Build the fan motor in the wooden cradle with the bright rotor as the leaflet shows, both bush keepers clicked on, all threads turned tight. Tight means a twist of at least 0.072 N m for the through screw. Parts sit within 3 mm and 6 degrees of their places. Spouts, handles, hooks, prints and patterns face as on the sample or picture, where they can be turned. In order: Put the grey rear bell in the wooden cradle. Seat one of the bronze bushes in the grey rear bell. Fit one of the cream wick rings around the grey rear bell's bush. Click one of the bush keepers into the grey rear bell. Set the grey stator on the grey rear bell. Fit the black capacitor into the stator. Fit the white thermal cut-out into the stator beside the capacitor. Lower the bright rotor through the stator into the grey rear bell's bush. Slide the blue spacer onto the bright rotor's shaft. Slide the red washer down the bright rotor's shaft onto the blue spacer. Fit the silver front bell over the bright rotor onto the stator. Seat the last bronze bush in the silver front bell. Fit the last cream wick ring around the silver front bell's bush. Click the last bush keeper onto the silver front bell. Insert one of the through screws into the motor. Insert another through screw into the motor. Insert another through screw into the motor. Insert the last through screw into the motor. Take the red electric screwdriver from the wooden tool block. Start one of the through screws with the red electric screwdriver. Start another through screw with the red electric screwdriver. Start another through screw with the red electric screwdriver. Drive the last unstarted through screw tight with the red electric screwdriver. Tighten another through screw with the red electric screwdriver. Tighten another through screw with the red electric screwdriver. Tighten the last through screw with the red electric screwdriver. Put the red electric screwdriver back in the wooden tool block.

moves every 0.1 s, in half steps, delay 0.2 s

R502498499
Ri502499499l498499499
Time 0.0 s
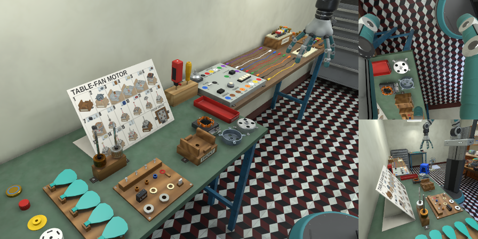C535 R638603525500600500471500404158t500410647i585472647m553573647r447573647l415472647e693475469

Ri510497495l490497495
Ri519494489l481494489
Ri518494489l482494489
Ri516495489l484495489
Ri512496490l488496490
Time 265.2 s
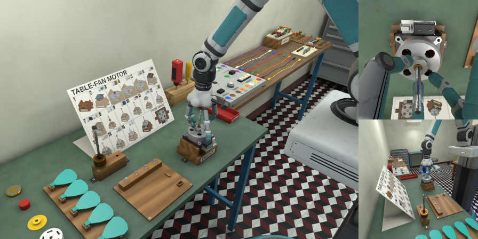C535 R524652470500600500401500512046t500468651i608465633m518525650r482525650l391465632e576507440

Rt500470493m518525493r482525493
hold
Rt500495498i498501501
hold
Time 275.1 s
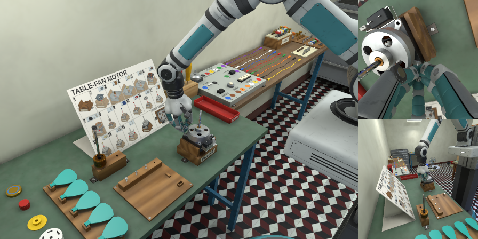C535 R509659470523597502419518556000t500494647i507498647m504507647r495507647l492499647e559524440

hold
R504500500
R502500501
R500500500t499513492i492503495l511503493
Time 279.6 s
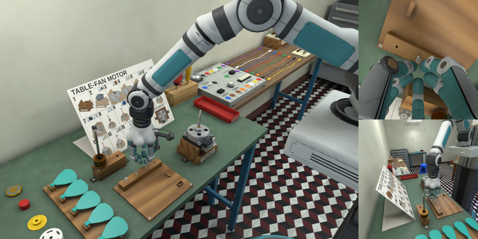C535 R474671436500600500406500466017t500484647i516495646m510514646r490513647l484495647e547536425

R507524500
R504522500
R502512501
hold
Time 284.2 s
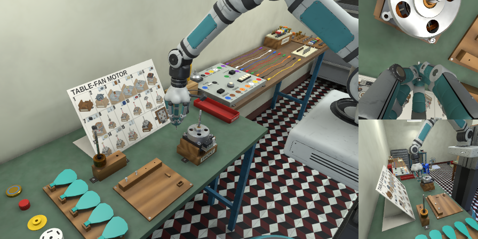C535 R504658480497599485406492467000t500494646i507497647m507506647r497507650l494498650e564524450

R572482527493500500500t501510494i486509490l514502492
R551488519t501510494
R527494509t502510494m489490491l514501492
R511496502t502509494m490490491
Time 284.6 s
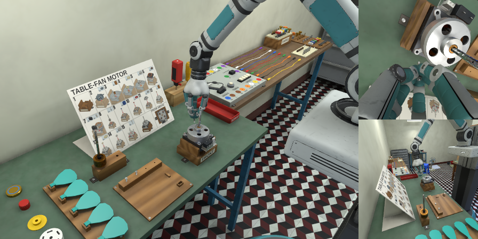C535 R522654487496598479406490468000t500493647i507497647m507506647r497507650l494498650e574517455

R503498499t502510494r510483489
Rt502510494i487507491
Rt502510494
Rt502510494
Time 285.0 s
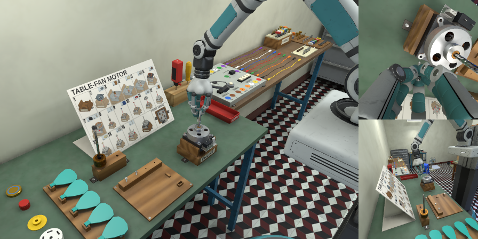C535 R524654488497598480406490468000t500493646i507498647m506506647r496506650l494497650e576516456

R502504497t502510494m492489492
R501512494t502510494
R502518489502500501500t502510494m493489492
R502520489t502510494
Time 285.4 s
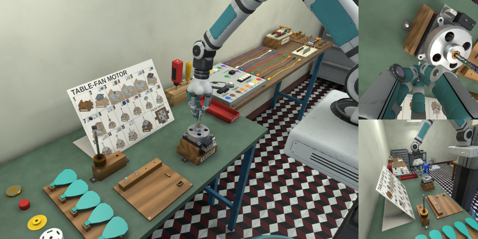C535 R523655487497598480406490468000t500493647i507498647m505506647r496506650l494497650e576516456

R502516492502500501500t502510494
R502510497502500501500t502510494
R503504499t502510495m494488493l514502493
R503502502t502510495
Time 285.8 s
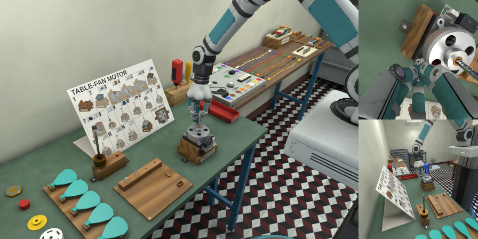C535 R523659485496598481406490468000t500493647i507497647m505506647r496506650l494497650e574518456

R502500504t501510494m494488492
R501500505t501510494
R503500502t502510494i488507492m495488492l514506492
R505500499t502510494
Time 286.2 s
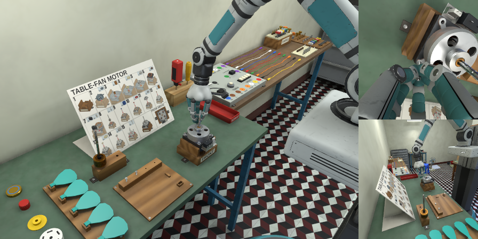C535 R523659486496598481406490468000t500493647i507497647m506506647r496506650l494497650e574518456

R505500496t502510494r510484489
R504500498t502510494
R503500499t502510494l514504492
R503502502t502510494m495488492
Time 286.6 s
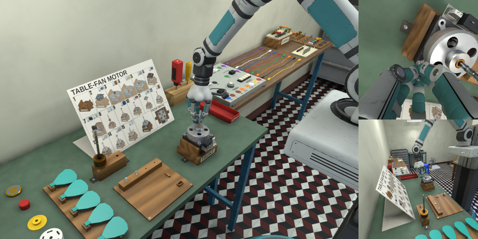C535 R524660486496598481406490468000t500493647i507497647m506506647r496506650l494498650e574518456

Rt502510494l514503492
R503502499t502510494
Rt502510494
Rt502510494
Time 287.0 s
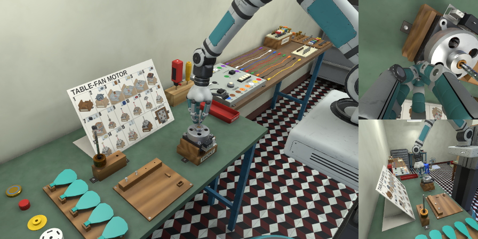C535 R524661486496598481406490468000t500493647i507497647m507506647r496506650l494497650e574519457

Rt502509494m495488492l513505492
Rt502509494
Rt502509494
R504498500497500498500t501505497i494504496m497494496r505492495l507503496
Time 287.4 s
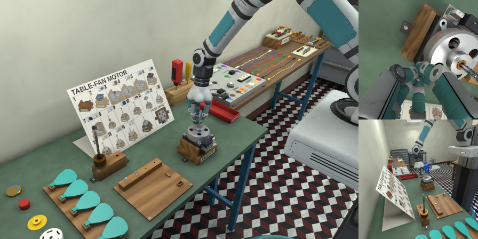C535 R524661486496598481406490468000t500493647i507497647m507506647r496506650l494498650e574519457

R503498502491498492500t500500501i500501500m499500500r500500501l500500501
R502496504491498492500i501500500m500501500r499501499l499499499
Rt500499500r499501498l499499498
R503494502498500499500i501500500m501500500r499500497l500499497
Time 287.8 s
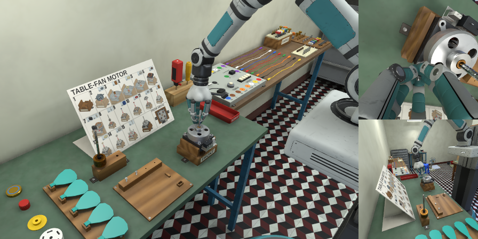C535 R524661486500597477406492467002t500492647i508496648m507507647r495508651l492498651e573520458

R503492499t500499499i501499500m501501500r499501498l498499498
R501492498t500495499i505498499m503504499r497505498l495498498
R502492497t500493499i507499499m502506499r496506498l493498499
R503492495i506500499m501505499r497504498l494499499
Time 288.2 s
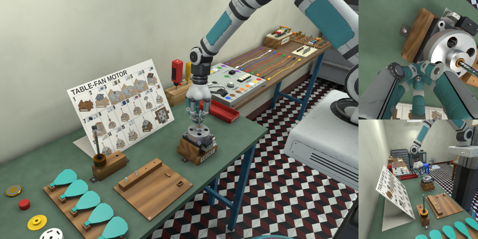C535 R524660486501597476406493467004t500491647i509496648m508507647r495508648l491497648e573521458

R502494492t500497500i503501500m499502501r498502500
R503496490m499500501
R502498492
R503498495i499500500r500499500l501500500
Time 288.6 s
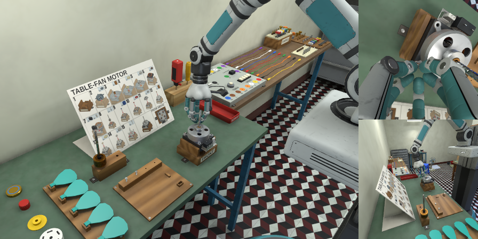C535 R524659485501597476406493467015t500484646i515496647m509512647r492513647l485496647e573520457

Rt500501500m501500500
Ri499499500m501501500
hold
hold
R487486499t500498500i502499500m501502500r499501500l498499500
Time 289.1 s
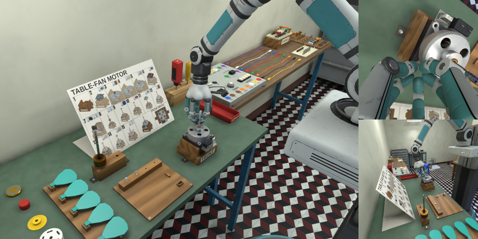C535 R524659484501597476406493467013t500485646i514496647m508511647r491512647l486496647e573519457

R466476498
R434484498504504500500
R410502495507510500500
R398510495508510498500
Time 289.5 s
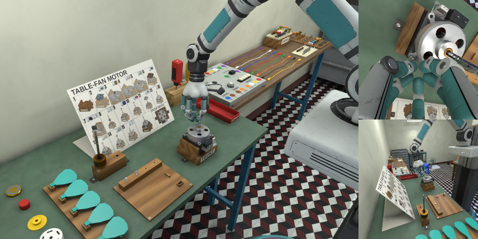C535 R519656484501597476406493467016t500484646i515495647m509513646r491513647l485495647e572519456

R395512496507510500500
R395510496509510501500
R396510494509510501500
R399512482509510501500
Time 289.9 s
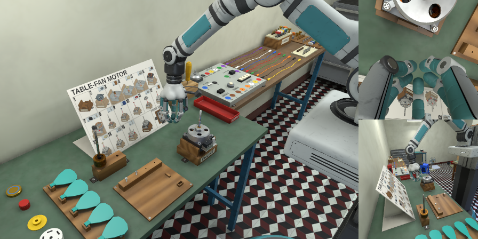C535 R496658483501598482403496474017t500483646i516495647m509513647r491513647l484495647e563528453

R407514465509510501500
R428514438509510501500
R450514416509512501500
R472512399508512502500
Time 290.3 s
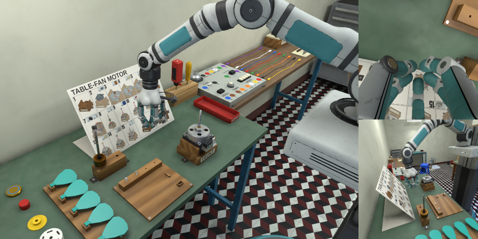C535 R475661477500599488402498481017t500483646i516495647m509513647r491513647l484495647e552542449

R486512394506510501500
R494510394507508500500
R494510394507508500500
R493510395507508500500
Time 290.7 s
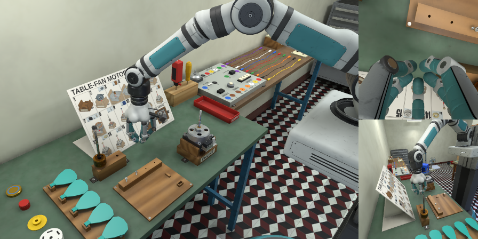C535 R468665456500600494401499489017t500483646i516495647m509513647r491513647l484495647e548542437

R493510403504508500500
R496508421504506500500
R498504445503504499500
R500500472
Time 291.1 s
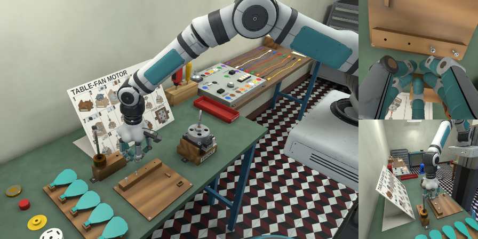C535 R466668434500600499400500495017t500483646i516495647m509513647r491513647l484495647e545540425

R502498492500502500500
R503498499
hold
hold
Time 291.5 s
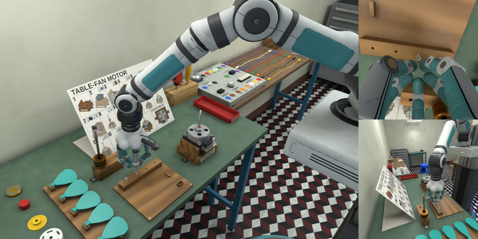C535 R466668429500600500400500497017t500483646i516495647m509513647r491513647l484495647e545540421

hold
R509514496
R514530492
R513534494
R507528497
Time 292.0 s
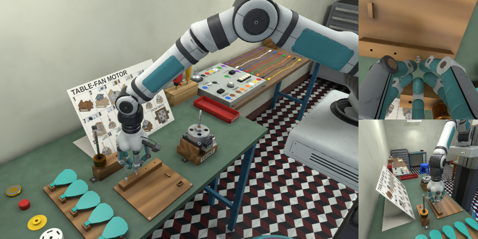C535 R467670428500600500400500497017t500483646i516495647m509513647r491513647l484495647e544541420

R505524499
R505520499
R503510499
hold
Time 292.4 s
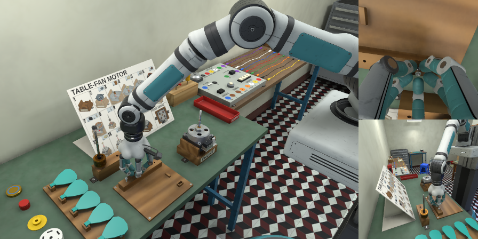C535 R468677428501600500400501497017t500483646i516495647m509513647r491513647l484495647e543545420

R502498501
hold
Rt500501500i498501500m499498500r501498500l502500500
Rt500505500i495502500m497496500r503496500l505501500
Rr503496500
Rt500505500i495502500m497496500r503495500l505502500
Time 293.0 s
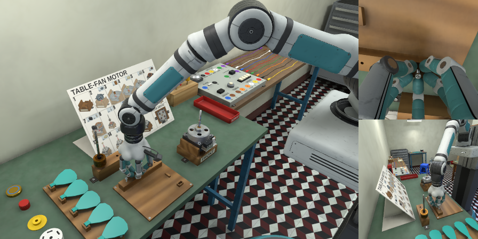C535 R468678428500600500400500497016t500484646i515495647m509513647r491512647l484495647e542546420

Rt500505500i494502500m497495500r504495500l505502500
Rt500505500i494502499m497495499r504495500l506502499
Rt500506500i492502501m495494501r505493501l507503501
Rt500502498i492502500m495493500r503496497l508503500
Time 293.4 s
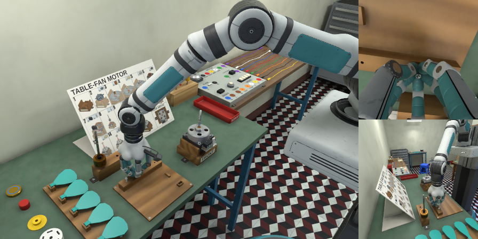C535 R468678428500600500400500497006t500489647i511497648m507509648r493509648l489496648e543546420

Rt500507496i489503494m493491494r507490496l511504494
Rt500511493i485505489m490487489r511486491l515505489
Rt500513493i482506488m489485487r512483490l517506487
Ri484506490m492489490r511486491l514504490
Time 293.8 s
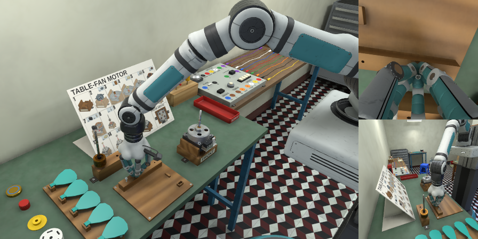C535 R468677428500600500400500497004t500489648i509496650m506508650r494507650l491497650e543545420

Ri485506491m492489491
Rm492490492l513504492
hold
R505500499
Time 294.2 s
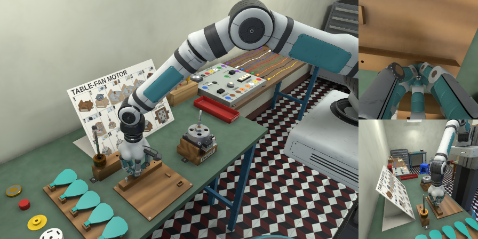C535 R468677428500600500400500497000t500492647i508497649m505505647r496504650l493498647e543546420

R505484499
R504468500
R503456499i484505491r511485490
R504462500
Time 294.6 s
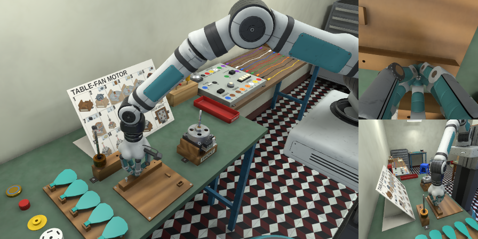C535 R468676428500600500400500497000t500492647i507497649m504506647r496505650l493498647e543545420

R503476499
hold
Ri484505490m493490493r511484489
hold
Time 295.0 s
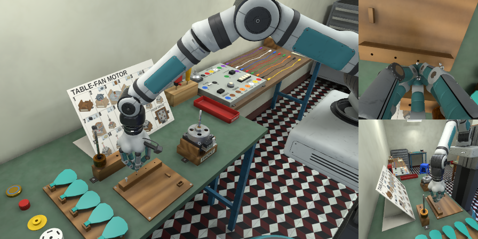C535 R468670428500600500400500497000t500492647i507497649m504506647r496505650l493498647e545540420

R504494500
R517482503499500502500
R535468504500500504500
R565466508500500507500m493491493l512505492
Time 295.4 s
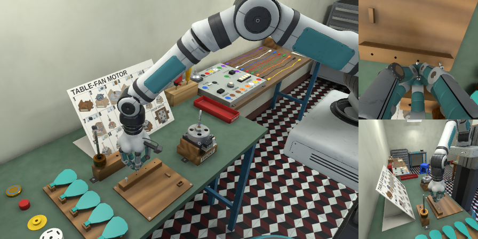C535 R468669428500600500400500497000t500492647i507497649m504506647r496504650l493498647e545540420

R588470513499500509500
R601474514499500509500
R604474513500500507500
R603476515499500506500m494491494r511483488l512504492
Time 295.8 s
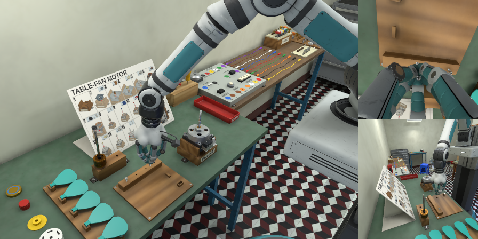C535 R482663430494600500400494497000t500492647i507497649m504506647r496504650l493498647e552526421

R602476517499500506500
R600476527500500507500
R597476537500500507500
R588476552500500507500
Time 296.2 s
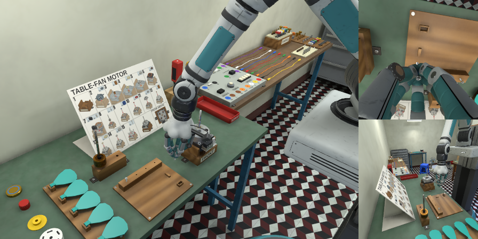C535 R504658433489599499401489497000t500492647i507497649m505506647r496504650l493498647e564512423

R580476564500500507500
R572476574499500509500
R568476578498500508500
R566476581500498507500
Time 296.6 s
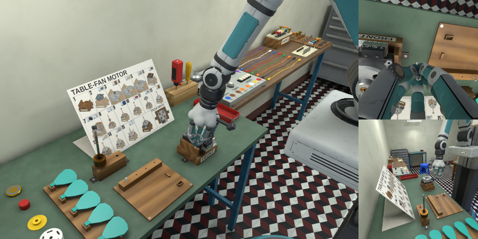C535 R522653445482598499402482497000t500492647i507497649m505506647r496504650l493498647e577502428

R564480580500498507500t500511494m494492494r512482487l511504493
R563490577500500507500
R557500569500500507500
R537520543500500507500
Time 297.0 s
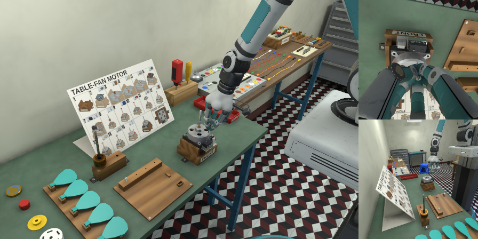C535 R535648463476597498403476497000t500492647i507497649m505506647r496504650l493498647e588498436

R516534516
R505526503
hold
hold
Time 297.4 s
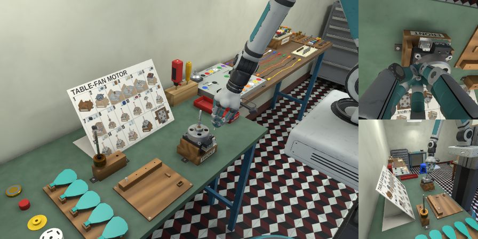C535 R541653470473596498404473497000t500492647i507497649m505506647r496504650l493498647e590500444

hold
R498508499501500503500
R494516499i483505489l510504494
R494520499
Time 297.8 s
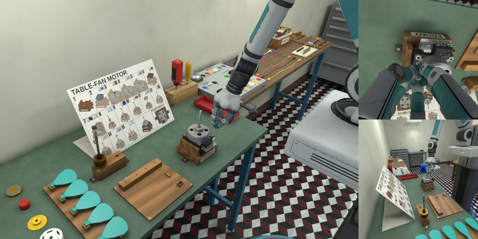C535 R541654471472596499404472497000t500492647i507497649m505506647r496504650l493498647e589500444

R494518499
R497514498499498502500
R501506498
hold
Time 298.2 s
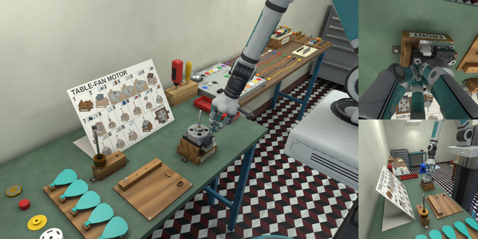C535 R539658470472596499404472497000t500492647i507497649m504506647r495504650l493498647e586503447

R505500499
R507500500
hold
R502502501
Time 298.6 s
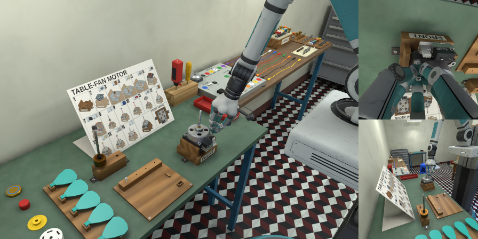C535 R540659470471596498404471497000t500492647i507497649m504506647r495504650l493498647e585504447

R499502502
R499502502
R502500501
R504500500
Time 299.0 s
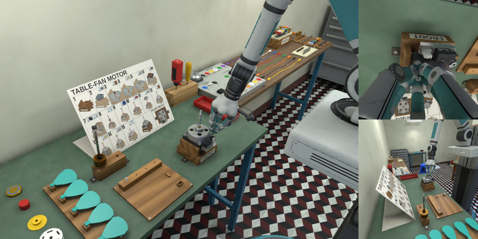C535 R539660470471596498404471497000t500492647i507497649m504506647r495504650l493498647e585504448

R504500500
R504502500
R502502501
hold
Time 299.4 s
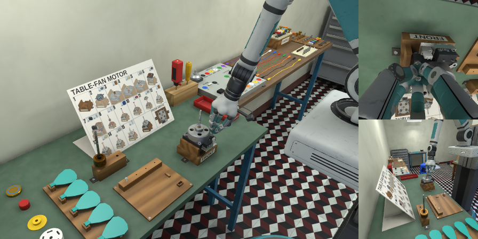C535 R540660470471596498404471497000t500492647i507497649m504506647r495504650l493498647e585505448

R503500499t500512493
hold
hold
R505500499501500494500t500509495i487504492m496494496r510487491l508503495
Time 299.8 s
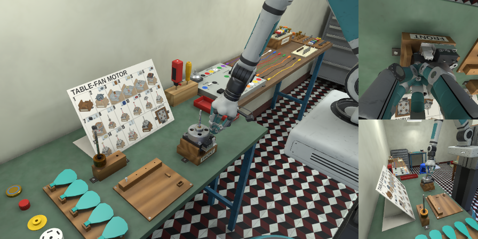C535 R539661470471596498404471497000t500492647i507497649m504506647r495504650l493498647e584505448

R507498497502502489500t500503499i496501498m499498499r503495498l503501499
R507498500t500499500i501500499m501500500r500500499l500499500
R507496500501500498500i501499499r499500498l499499500
R507494500t500499499m500500499r499501497
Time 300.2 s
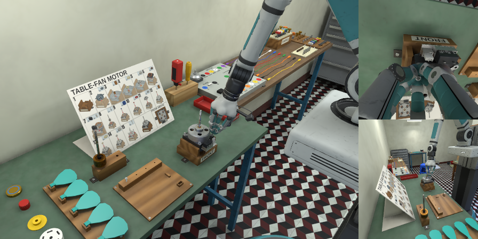C535 R540660470475597499403475497000t500492647i507497649m505507648r495506651l492498648e584505447

R503494499t500500499i500499499m500501499l499500499
R500492500t500498499i503499499m502503499r497503497l497500499
R497492501t500493499i508498498m504507499r496508497l493499499
R496494500i507499499m504505500r498507499
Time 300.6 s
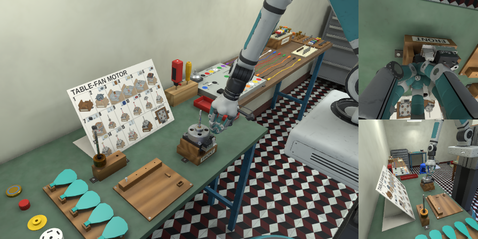C535 R540660470476597499403476497003t500490647i509496648m505507647r494506648l491497647e584504447

R496496500t500497500i505500500m502503500r499504500
R496496500i501500500
R496498500l500499500
R498498499i499500500l501500500
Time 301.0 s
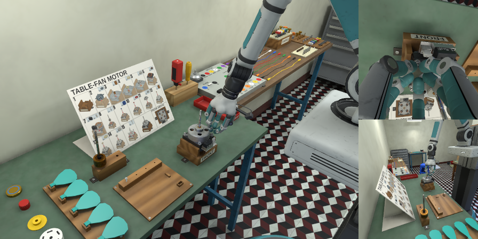C535 R539659470476597499403476497015t500484646i515495647m509512646r492513647l485496647e584504446

hold
hold
Rt500501500i499500500l501500500
R502494501t500499500i501500500m501501500r499501500l499500500
R502474501
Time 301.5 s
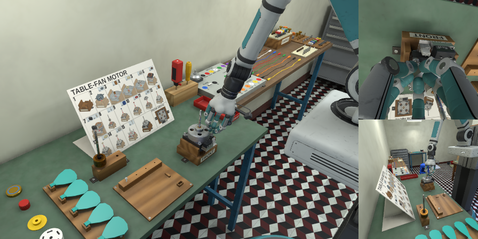C535 R538658470476597499403476497014t500485647i515495647m509512646r492512647l485495647e584504446

R503448499
R503422499
R501406498
R486404489
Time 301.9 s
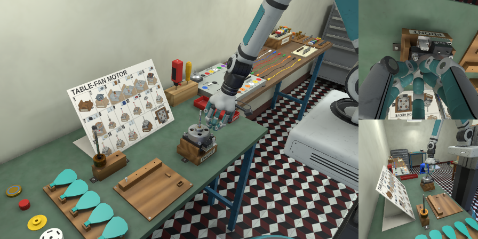C535 R538653470476597499403476497016t500484647i515495647m509513646r491513647l485495647e588500443

R465416477499504497500
R438450463499508495500
R419486452498510492500
R412512445498510492500
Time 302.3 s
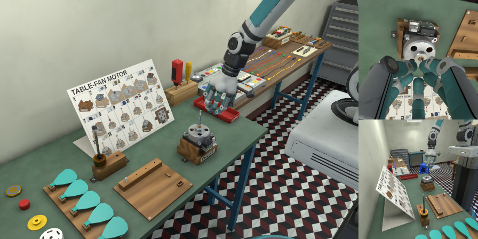C535 R534634468476597500403476498016t500484647i516495647m509513646r491513647l485495647e599492432

R412522445498510492500
R413524446499510495500
R415526447499510495500
R417530448499510495500
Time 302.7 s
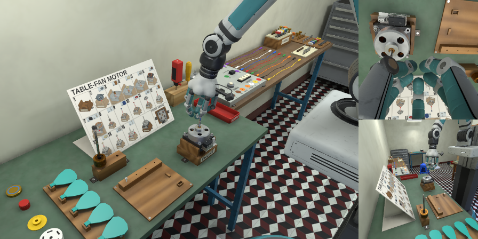C535 R516635457483598500402483505016t500484647i516495647m509513646r491513647l484495647e588496429

R419536449499510495500
R420542450499510495500
R422546451499510495500
R424550452499508495500
